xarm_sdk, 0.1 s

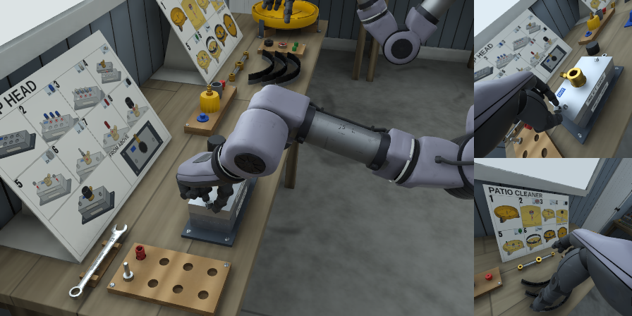R 554 -177 1077, 28 18 -94, 62 -78 3, 96, tips 15 -12 123, 26 105 124, 5 106 125, -16 106 122, -40 102 103. L 544 488 943, 7 -4 -100, -89 45 -8, 8, tips 16 -31 124, 22 -62 126, 5 -45 62, -12 -43 56, -28 -41 51. Base. Camera 339 1052 1474, 21 -78 -59, -97 -26 0
right.set_servo_cartesian([554.0, -176.9, 1076.7, 177.9, -19.2, 39.3])
right.set_gripper_position(850)
right.move_thumb(15.0, -12.0, 123.1)
right.move_index(25.9, 105.4, 124.4)
right.move_middle(5.0, 106.3, 125.3)
right.move_ring(-16.1, 106.2, 121.7)
right.move_little(-39.7, 102.0, 103.2)
left.set_servo_cartesian([543.6, 487.8, 943.3, -175.7, -0.2, -117.0])
left.set_gripper_position(68)
left.move_thumb(16.0, -30.9, 124.0)
left.move_index(21.8, -61.9, 125.5)
left.move_middle(5.0, -45.4, 62.4)
left.move_ring(-11.8, -43.3, 55.7)
left.move_little(-27.8, -40.5, 50.8)
base.move(0.0, 0.0, 0.0)

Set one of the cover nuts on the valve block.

right.set_servo_cartesian([553.6, -176.6, 1076.3, 177.9, -19.2, 39.3])
left.set_servo_cartesian([528.7, 481.7, 943.3, -175.6, -0.2, -117.0])
left.set_gripper_position(75)
left.move_thumb(16.3, -30.4, 124.0)
left.move_index(22.4, -62.3, 125.6)
left.move_middle(5.0, -44.4, 65.4)
left.move_ring(-11.8, -42.3, 57.8)
left.move_little(-27.8, -39.5, 52.9)
base.move(-0.1, 0.3, 0.0)
